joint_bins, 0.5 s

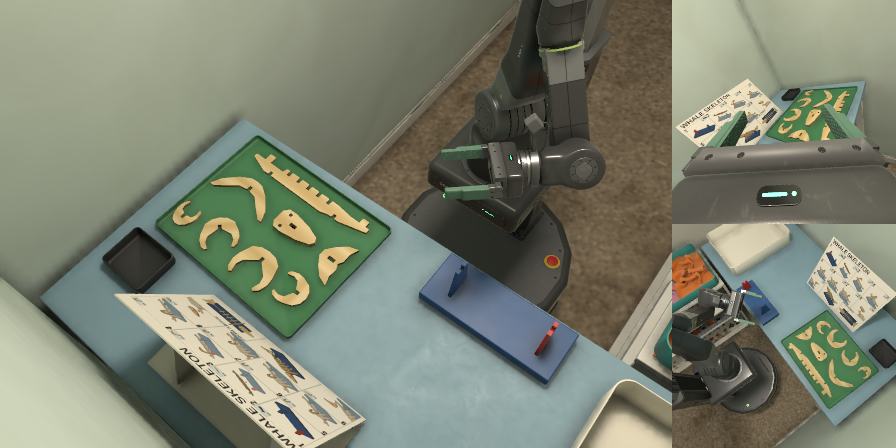R joints -57 13 131 -72 96 -16, 362 43 282, 63 -77 -9, -75 -57 -32, 110. Torso joints 355. Base. Camera 951 363 1185, -36 -39 -85, -65 75 -7

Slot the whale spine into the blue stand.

211 128 126 124 66 105 134 128 128 128 128
